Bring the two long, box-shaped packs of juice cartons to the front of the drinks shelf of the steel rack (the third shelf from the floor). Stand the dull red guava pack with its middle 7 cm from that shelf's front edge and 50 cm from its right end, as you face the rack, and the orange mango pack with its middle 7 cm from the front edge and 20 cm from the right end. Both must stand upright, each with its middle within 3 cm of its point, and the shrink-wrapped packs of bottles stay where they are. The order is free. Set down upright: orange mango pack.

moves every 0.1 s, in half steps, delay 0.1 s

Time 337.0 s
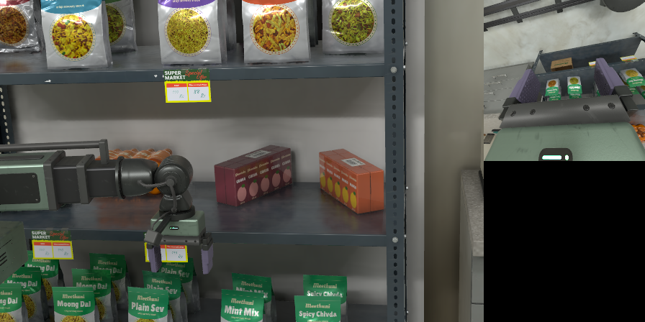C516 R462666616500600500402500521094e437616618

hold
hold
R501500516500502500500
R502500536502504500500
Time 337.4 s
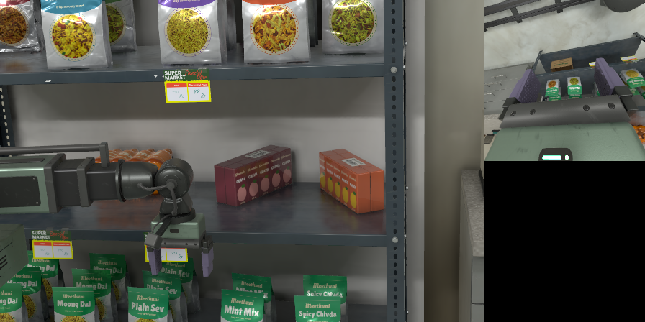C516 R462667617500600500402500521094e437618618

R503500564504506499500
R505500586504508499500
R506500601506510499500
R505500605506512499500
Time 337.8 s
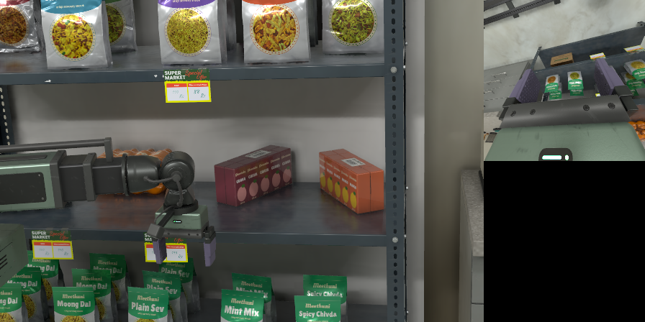C516 R463667630500600502403500525094e437618628

R505500607506512499500
R507500608506510497500
R507500608508510497500
R507500606508512499500
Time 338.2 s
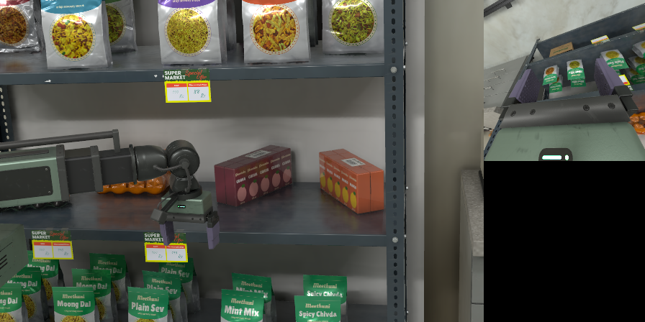C516 R464667653502600505406500534094e438618646

R507500606506512499500
R509500608506510497500
R509500608508510497500
R509500606508512499500
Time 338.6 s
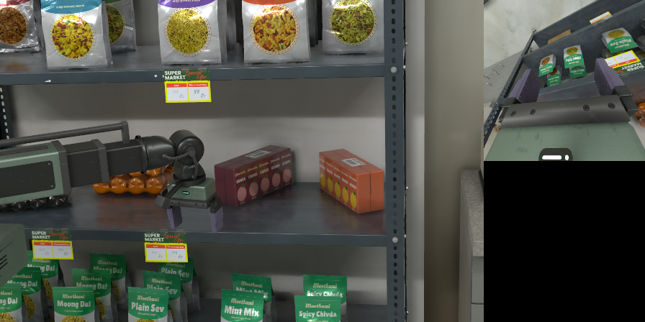C516 R466666680505599509410501543094e440618664

R509498608508512499500
R509498608506510497500
R509498608506510497500
R511498608506512497500
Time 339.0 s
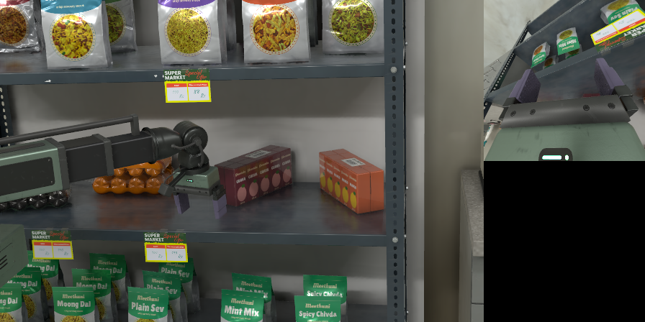C516 R468666704508599512414500551094e442618683

R511498608506512497500
R511496608508510497500
R513496605508510497500
R513498605506512497500
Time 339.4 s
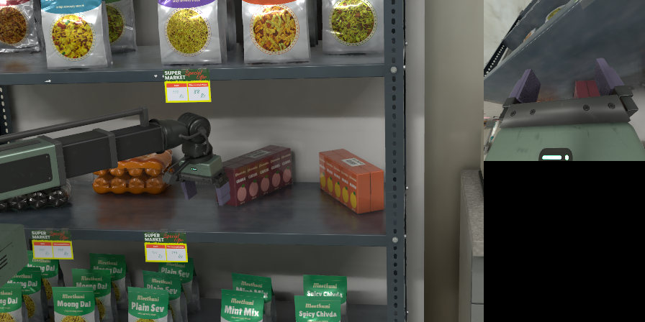C516 R470666728511598515419500558094e445618702

R512498603506512497500
R511498594506510497500
R508498570504506497500
R506500544502504498500
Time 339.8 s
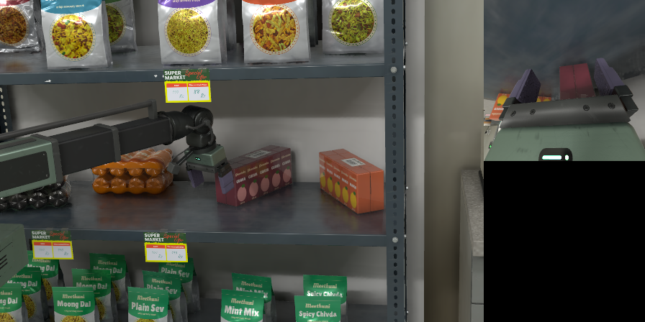C516 R472665749515597517424500565094e447618722

R502500522
hold
hold
hold
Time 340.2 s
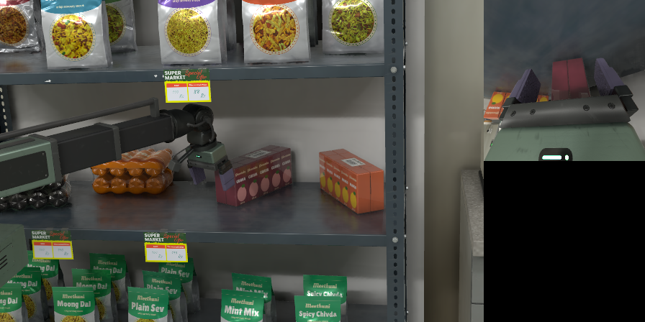C516 R473665753515597518424500566094e447618727

R506500511
R514500524500502500500
R527500540
R540500552
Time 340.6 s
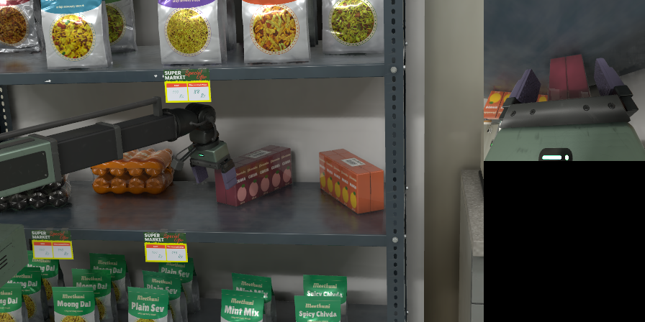C516 R475665757516597517425500566094e449618730

R549500558
R554500561
R556498563
R556500563
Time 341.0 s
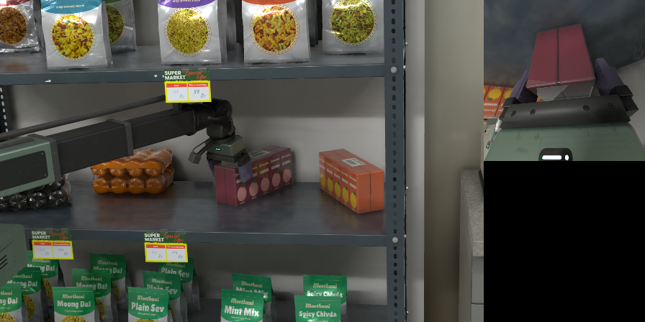C516 R486665770515597517425500566094e459618742

R554500561
R549500556
R536498542
R523498526
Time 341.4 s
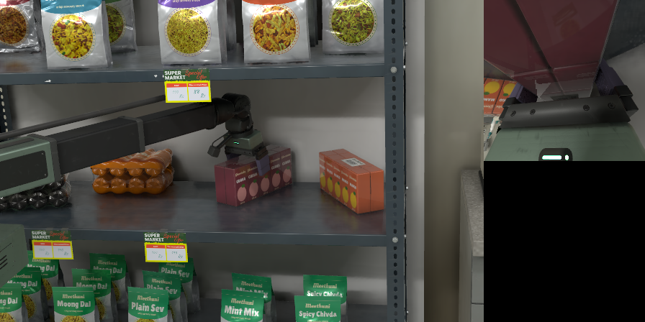C516 R498666783515597517425500566094e471618755

R510500512
R503500504
R500500500502500500460
R500500500502500500460
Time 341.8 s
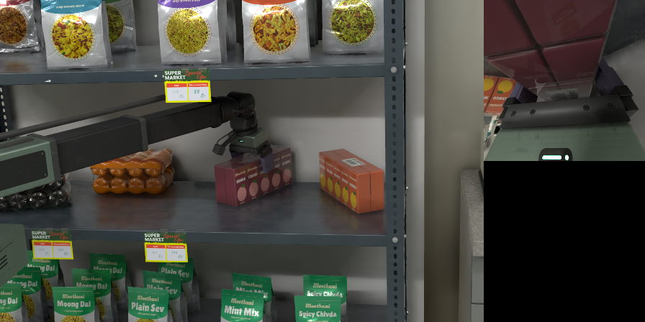C516 R500665785516597518425500566094e475618759

R500500500500500500460
hold
R500500500500500500460
R498500502500500500460
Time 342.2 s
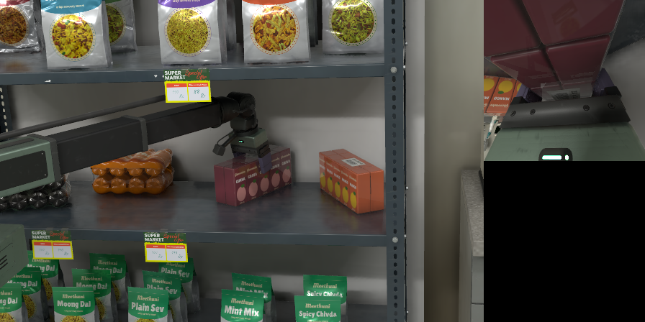C516 R500666785516597518425500566077e475618759

R500500502500500500490
R498500502500500500490
R498500502500500500490
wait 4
R498496502
R498488502e500488502
R498482502e500484502
R498484502e500488502
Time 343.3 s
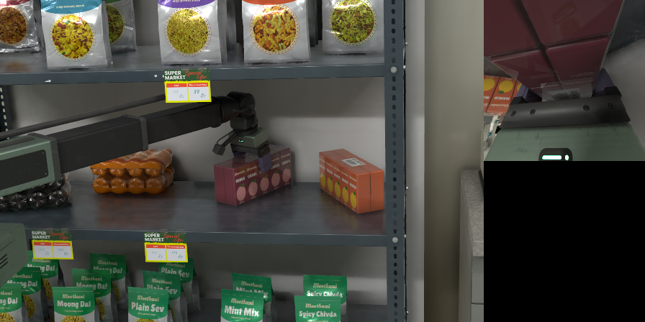C516 R500665785516597517426500567077e474617758

hold
hold
R495498495500502500500
R488498488500508500500
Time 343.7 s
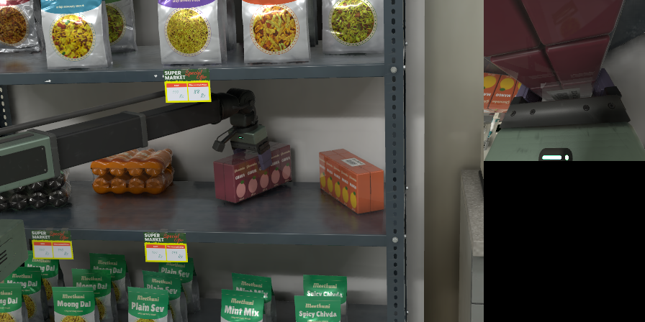C516 R500663785516597518426500567077e475615759

R479498471500516500500
R470496457500522500500
R462488448500526500500
R460488444500530500500e453500456
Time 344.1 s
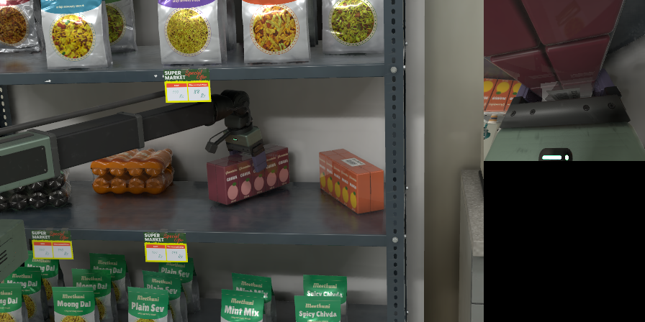C516 R496663780518597515434500575077e470615754

R457494443500530500500e453506456
R457500443500530500500e453510456
R458498445500530500500
R457496443500530500500e456508457
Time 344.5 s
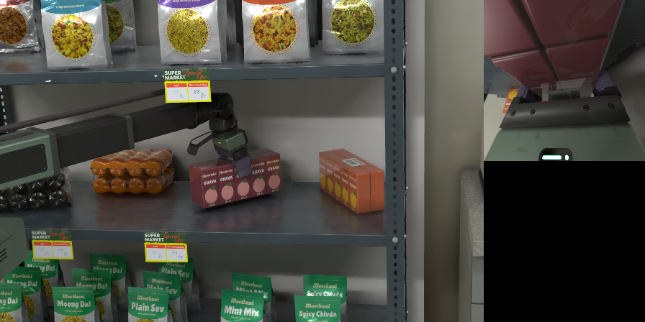C516 R487662767522597511455500589077e459615744

R455498443500530502500e455508455
R453498441500530502500e455508455
R453498441500530500500e453508456
R453498441500530500500e454508457
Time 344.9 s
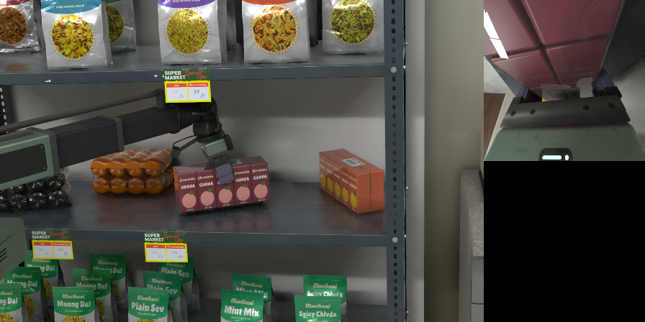C516 R478662755523597505479500598077e449614734

R453498443500530500500e456508457
R453498443500530500500e458508457
R454498447500528502500
R459498453500524502500e465508466
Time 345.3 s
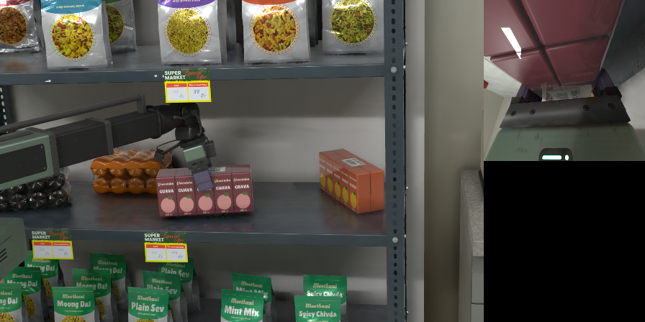C516 R468662742524597499504500600077e438615724

R472498466500516500500
R482498479500510500500
R490498492e495508495
Re500508500
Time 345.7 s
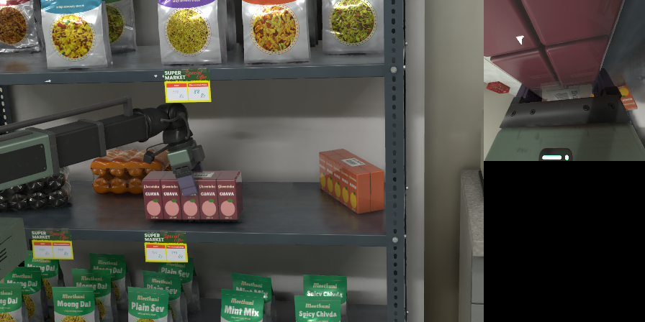C516 R461662734524597496519500598077e432614718

Re500508502
Re500508502
Re500508502
R498498498e500508500
Re500510500
R498506498e496518503
R498516498e496528503
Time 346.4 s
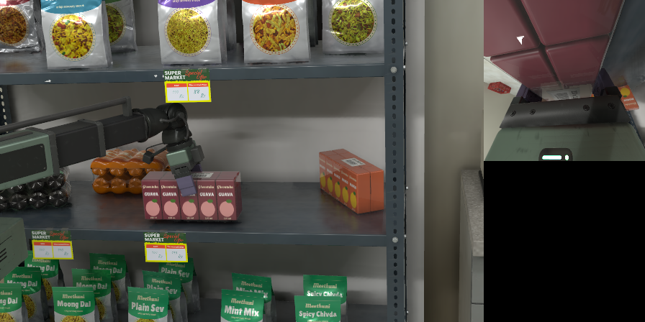C516 R461662734523597496519500598077e432614718

R498518498e496530503
R498510498e496522503
Re502512502
Re500508502
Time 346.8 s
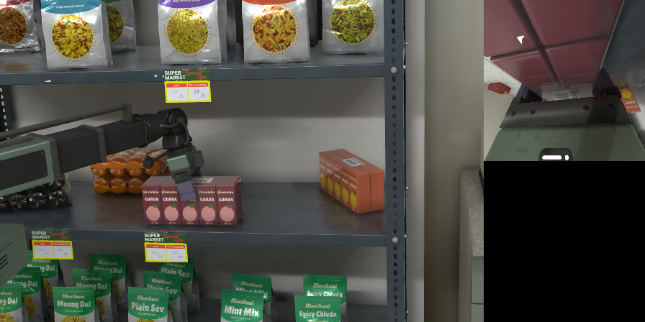C516 R461665734523597496519500598077e432618718

Re500508502
Re500508502
Re500508502
Re500508502
R500508500500500500517e500508502
hold
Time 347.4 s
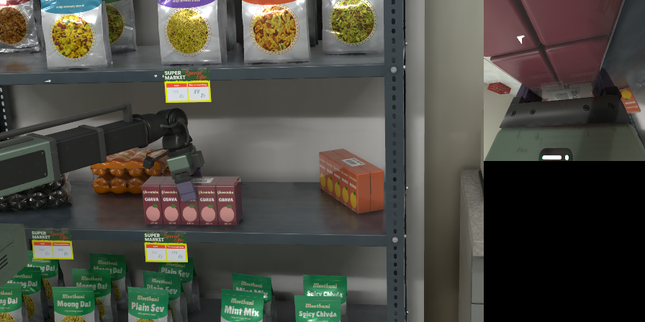C516 R461665734523597496519500598077e432618718

hold
R500500500
hold
R490500502
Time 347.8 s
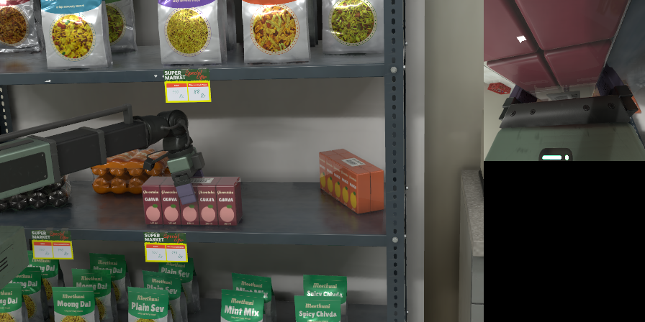C516 R461666734523597496519500598094e432619718

R476500504
R451500509
R428500515
R412500518
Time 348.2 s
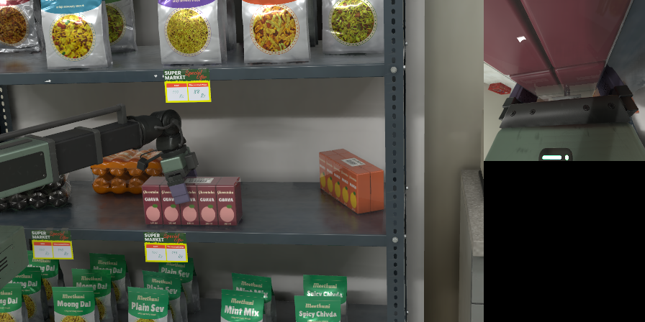C516 R457666735523597496519500598094e427619719

R404500519
R404500519
R409500516
R427502511500502502500
